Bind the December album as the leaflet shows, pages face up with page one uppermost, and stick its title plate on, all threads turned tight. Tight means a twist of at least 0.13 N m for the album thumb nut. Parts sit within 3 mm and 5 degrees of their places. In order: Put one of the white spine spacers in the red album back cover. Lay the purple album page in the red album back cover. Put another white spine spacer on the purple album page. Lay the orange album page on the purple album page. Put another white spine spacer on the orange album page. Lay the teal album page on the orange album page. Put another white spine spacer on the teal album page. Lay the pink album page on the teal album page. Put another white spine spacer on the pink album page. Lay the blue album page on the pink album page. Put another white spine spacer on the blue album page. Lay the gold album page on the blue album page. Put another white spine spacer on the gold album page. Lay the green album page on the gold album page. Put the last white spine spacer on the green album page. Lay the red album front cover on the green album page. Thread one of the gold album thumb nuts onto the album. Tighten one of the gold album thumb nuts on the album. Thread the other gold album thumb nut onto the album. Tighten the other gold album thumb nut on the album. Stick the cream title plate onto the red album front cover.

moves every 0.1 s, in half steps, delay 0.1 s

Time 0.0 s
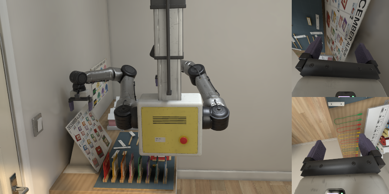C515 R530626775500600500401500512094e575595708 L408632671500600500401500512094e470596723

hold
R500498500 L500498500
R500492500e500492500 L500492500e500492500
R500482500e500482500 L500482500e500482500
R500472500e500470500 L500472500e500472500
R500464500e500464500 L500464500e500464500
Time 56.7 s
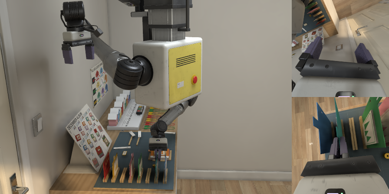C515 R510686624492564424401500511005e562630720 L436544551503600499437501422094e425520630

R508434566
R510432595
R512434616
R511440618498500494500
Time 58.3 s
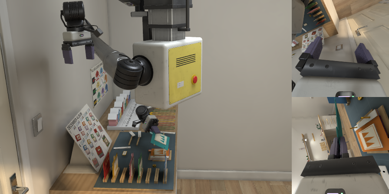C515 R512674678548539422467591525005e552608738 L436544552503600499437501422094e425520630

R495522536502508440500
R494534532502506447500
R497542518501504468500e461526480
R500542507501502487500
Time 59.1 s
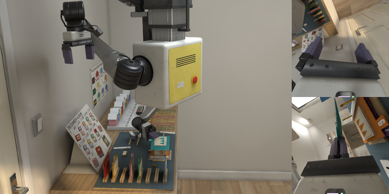C515 R511683685555521420503596528005e541615732 L436544552503600499437501422094e425520630

hold
R497504499
R496508500499500498500
R496510500
R499510498
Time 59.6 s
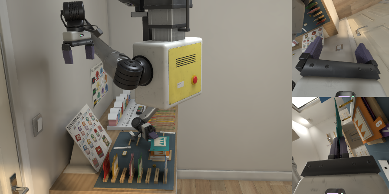C515 R510685685556520419504596527005e540616731 L436544551503600499437501422094e425520630

R500510500
R500514500
R500522500
R500530500
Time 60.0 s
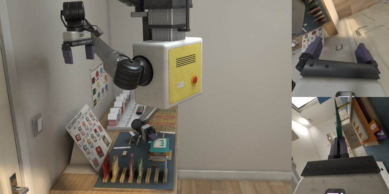C515 R510688685556520419504596527005e539618730 L436544552503600499437501422094e425520630

R500534500
R499534498
R500522500
R500508500
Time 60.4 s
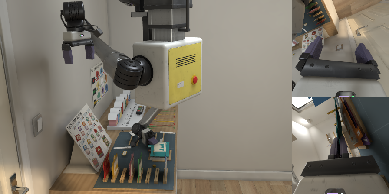C515 R510694685556520419504596527005e537622726 L436544551503600499437501422094e425520630

hold
hold
R500500500500500500510
hold
hold
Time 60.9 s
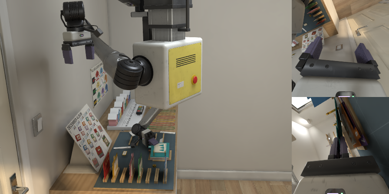C515 R510694685556520419504596527005e537622726 L436544552503600499437501422094e425520630

hold
hold
hold
R499500503500500500517
R497498521
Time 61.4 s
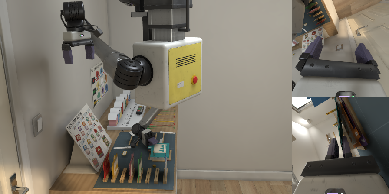C515 R510694685556520419504596527019e537622726 L436544552503600499437501422094e425520630

R494498544
R491496557499498503500
R489496554498494504500
R480494536492478514500
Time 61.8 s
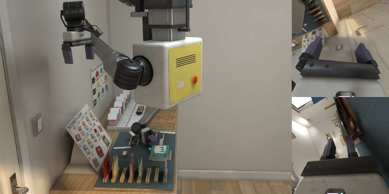C515 R509694694556521420503596527032e534621726 L436544552503600499437501422094e425520630

R474492519488464526506
R468490509485454536500e448488493
R466490510483450537500e446482494
R461490510481448538500e448480493
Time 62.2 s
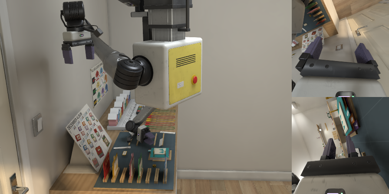C515 R504692698570526434479596516034e524619724 L436544552503600499437501422094e425520630

R460490508481448538500
R461490510484450538500
R461492510484450538500
R461494510483450537500
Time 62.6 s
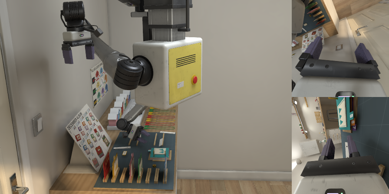C515 R496690700581541458452587491038e517614724 L436544551503600499437501422094e425520630

R458496508483450537500
R456500509481450538500
R454502510482450540500
R454504510484450538500e480474506
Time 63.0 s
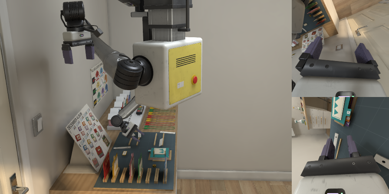C515 R487689702579559481439569460038e512610724 L436544552503600499437501422094e425520630

R453506508483450537500
R453506508483450537500
R452506507481450538500
R452504507482450540500
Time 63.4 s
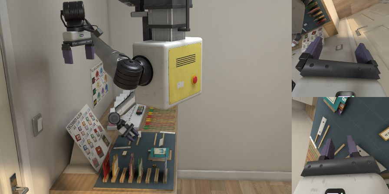C515 R477691704564577499443546432038e510606726 L436544551503600499437501422094e425520630

R449502506484450538500
R451502505484450538500e504480514
R451504505481450538500e508482516
R454506505481450538500e515488516
